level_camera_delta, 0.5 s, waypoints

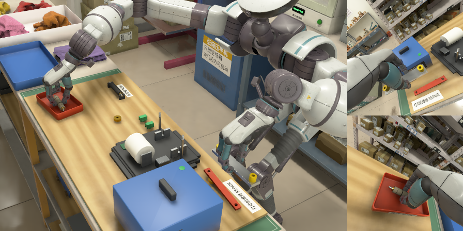R -424 928 1407, -4 100 -2, -90 -4 -44, 7, tips 22 38 153, 24 75 155, 9 56 78. L 195 781 905, 0 100 0, 85 0 53, 25, tips 21 -35 156, 31 -81 157, 4 -81 157. Base. Camera 1815, 2 57 82, 100 -3 0

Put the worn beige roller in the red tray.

R500490500500502500505t500496500i500504499m500500500 L500500500500500500485t500462488i499517495m502518493
